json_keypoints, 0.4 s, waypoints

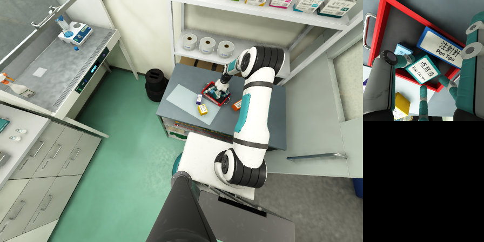R 651 84 67, 0 0 -100, -77 -64 0, 69, tips 0 -42 146, 112 -36 130, 25 35 146, -25 35 146, -113 -36 129. Base. Camera -3 204 931, 34 11 -93, 30 -95 0
{"arm": {"points": [651.1, 83.7, 186.6, 685.2, 112.1, 66.6, 616.5, 55.4, 66.7], "thumb": [0.0, -41.8, 146.4], "index": [111.6, -36.0, 130.4], "middle": [25.3, 35.0, 146.2], "ring": [-25.0, 34.5, 146.3], "little": [-112.9, -36.5, 129.1]}, "base": [0.0, 0.0, 0.000]}

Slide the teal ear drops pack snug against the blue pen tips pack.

{"arm": {"points": [651.2, 83.4, 179.5, 682.1, 108.8, 59.5, 620.5, 58.1, 59.4], "thumb": [0.0, -37.9, 146.6], "index": [112.8, -36.4, 129.6], "middle": [22.3, 29.8, 146.2], "ring": [-22.8, 31.0, 147.0], "little": [-113.1, -36.6, 128.8]}, "base": [-0.1, -0.2, 0.000]}
